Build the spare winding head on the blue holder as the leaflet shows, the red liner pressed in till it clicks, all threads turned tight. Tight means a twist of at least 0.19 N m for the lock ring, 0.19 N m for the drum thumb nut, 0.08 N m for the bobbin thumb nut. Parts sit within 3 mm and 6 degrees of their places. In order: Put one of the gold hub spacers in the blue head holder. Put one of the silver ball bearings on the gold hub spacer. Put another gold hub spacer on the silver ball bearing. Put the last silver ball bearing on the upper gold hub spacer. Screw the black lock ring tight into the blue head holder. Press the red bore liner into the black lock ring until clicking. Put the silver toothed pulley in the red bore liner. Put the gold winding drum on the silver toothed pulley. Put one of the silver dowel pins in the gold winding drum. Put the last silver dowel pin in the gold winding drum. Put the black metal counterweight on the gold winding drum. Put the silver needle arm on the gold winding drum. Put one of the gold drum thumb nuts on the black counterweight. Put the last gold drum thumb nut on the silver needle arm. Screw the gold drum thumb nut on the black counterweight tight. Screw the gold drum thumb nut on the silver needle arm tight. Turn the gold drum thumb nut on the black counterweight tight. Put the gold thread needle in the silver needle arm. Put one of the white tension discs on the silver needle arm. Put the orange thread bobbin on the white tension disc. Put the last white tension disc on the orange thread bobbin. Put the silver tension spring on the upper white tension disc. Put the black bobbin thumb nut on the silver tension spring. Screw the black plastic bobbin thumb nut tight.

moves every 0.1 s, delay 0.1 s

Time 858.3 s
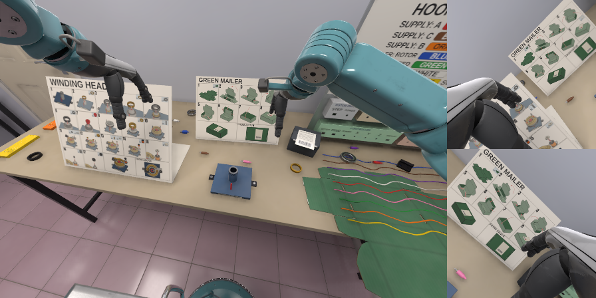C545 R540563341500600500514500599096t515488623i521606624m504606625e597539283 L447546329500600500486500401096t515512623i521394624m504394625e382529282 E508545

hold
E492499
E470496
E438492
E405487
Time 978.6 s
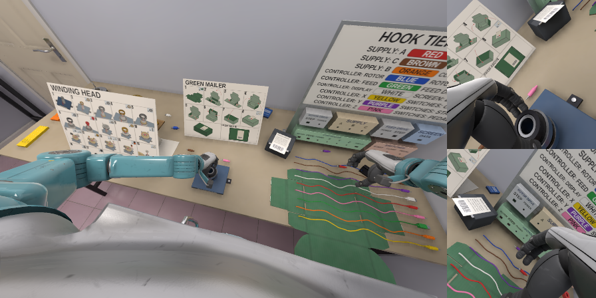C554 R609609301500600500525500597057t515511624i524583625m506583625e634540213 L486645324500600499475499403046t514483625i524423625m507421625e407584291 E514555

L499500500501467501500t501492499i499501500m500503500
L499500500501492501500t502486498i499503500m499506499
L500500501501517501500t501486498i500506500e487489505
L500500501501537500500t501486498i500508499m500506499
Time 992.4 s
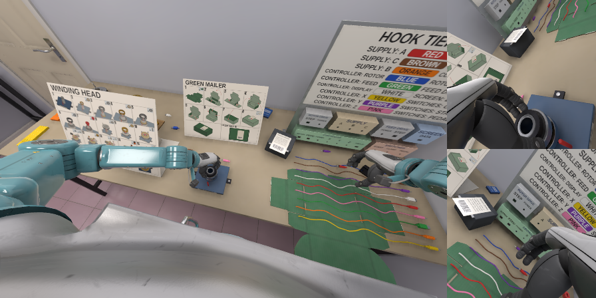C554 R609609301500600500525500597057t515511624i524583625m506583625e634540213 L486645324499600499439499420048t520484625i524421625m506421625e401578293 E514555

L500499501501444500500i500499500m500505500e533537486
L500500500501454500500i500498500m500505500
L501500499501468501500t501496500i500502500m500501500
L500500499501493501500t502490499i500506500m500502499
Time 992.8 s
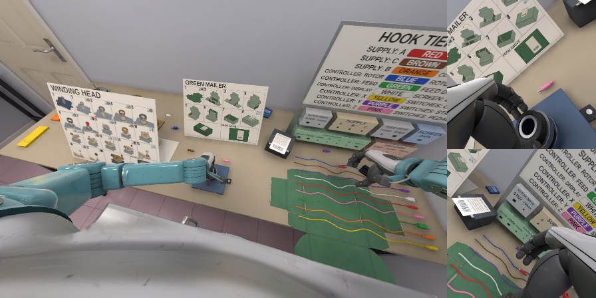C554 R609609301500600500525500597057t515511624i524583625m506583625e634540213 L486645324500600500501500400046t514484625i524421625m506425626e413590288 E514555

L501500500500517500500t502485497i499508499m500505498
L500501500500538500500t502486498e471475510
L500500500500551500500t500486498i499507499m500507499
L500500500500556500500t497487498
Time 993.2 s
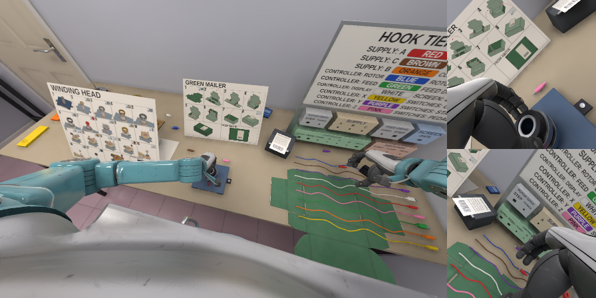C554 R609609301500600500525500597057t515511624i524583625m506583625e634540213 L486645324500600500457500410042t520481624i523424625m506425625e404582291 E514555

L499500500500556500500t496490499i500505500m500505499
L498500501500546500500t496498500i500501500m500502499e491463521
L498500502500532499500t498502500i500498500m500500499
L499500501499507499500t498502500i500498500m500499500
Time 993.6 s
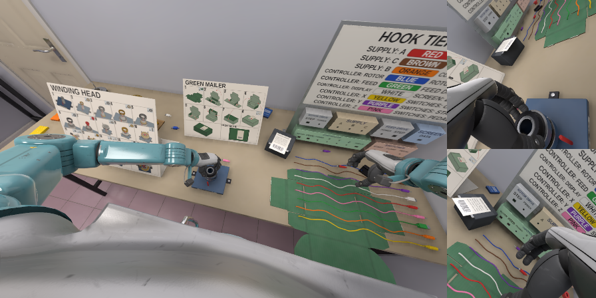C554 R609609301500600500525500597057t515511624i524583625m506583625e634540213 L486645324500600501411500454044t521482625i524423625m505424625e399569298 E514555

L500500500499484500500t499502500i500498500m500498500
L500500499499463501500t499502500i500497500m500498500
L500500500500450500500t495496500i500503500m501500500e512536481
L500500501501443500500t496494500i500501500m501500500
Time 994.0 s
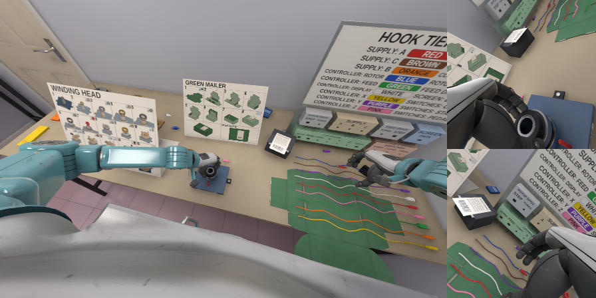C554 R609609301500600500525500597057t515511624i524583625m506583625e634540213 L486645323499600499439499421048t519484625i524421625m505421625e401578292 E514555

L500499501501444500500i501500500m501500500
L500499500501454500500t500497499i500501500m501501500
L501499500501468501500t502492498i499504499m500503499e527519495
L501500501501493501500t503488498i499508499m500506499
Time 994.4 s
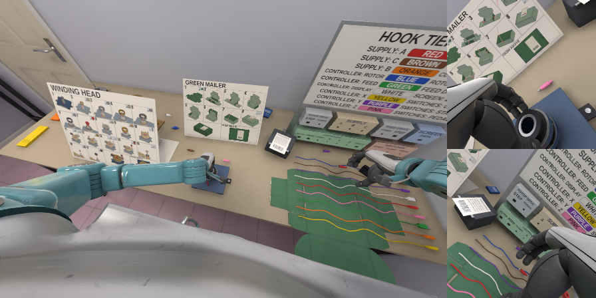C554 R609609301500600500525500597057t515511624i524583625m506583625e634540213 L485645323500600499500499400044t515481624i524422625m507422625e413590288 E514555

L501500501501517501500t503486498m500506499
L501500501500538500500t504486498
L501500501500551500500t501486497e466466513
L500500500500557500500
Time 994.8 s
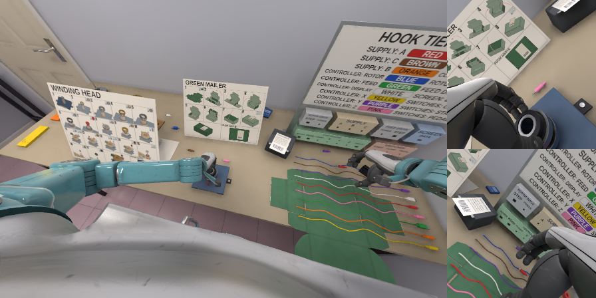C554 R609609301500600500525500597057t515511624i524583625m506583625e634540213 L486645324500600500457500410042t521480624i524424625m506424625e404582291 E514555

L498501500500556500500t496490498i499504499m500504499
L497500502500546499500t496498500i500501500m500502500
L496499504500531499500t496504501i500498500m500501500
L498499504500507500500t497504501i500497501m500499500
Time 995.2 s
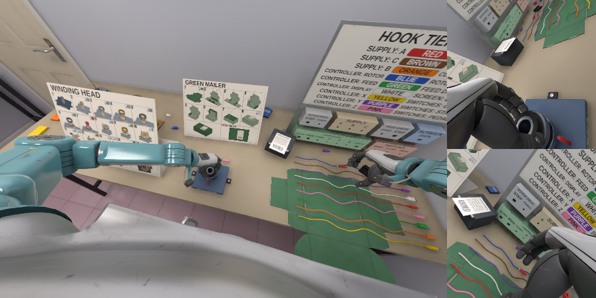C554 R609609301500600500525500597057t515511624i524583625m506583625e634540213 L486645323500600500411500454043t523480624i524423625m506422626e399569298 E514555

L499500502500484500500t497503500i500497500e501509493
L500501499500463500500t499502500i500497500m500498500
L501500500500450500500t494499500i500503500m500503500
L501500501500444500500t495500500i500505500m500505500e524540483
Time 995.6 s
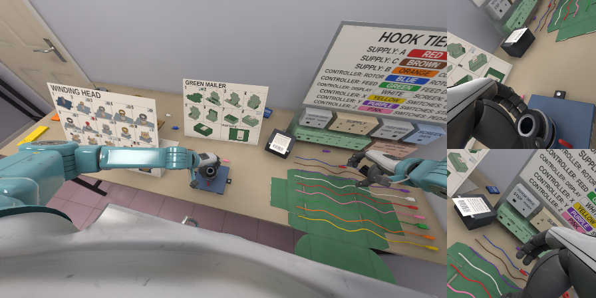C554 R609609301500600500525500597057t515511624i524583625m506583625e634540213 L486645324500600500440499420048t520483625i524421625m506421626e401578292 E514555

L500499501501444500500
L500499500501454500500t499499500i500501500m500501500
L500500499501468501500t501492499i500501500m500501499
L500501499500493501500t502487498i499503500m500503499e508503501
